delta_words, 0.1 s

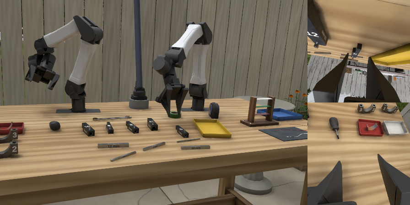R -461 217 1251, -1 63 -78, -86 -40 -31, 75. L 98 306 1201, 21 74 -64, 95 0 32, 41. Camera 360, 1 21 98, 100 -5 0

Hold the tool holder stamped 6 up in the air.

L left 1 up 1 near 3 cw 1 open 1
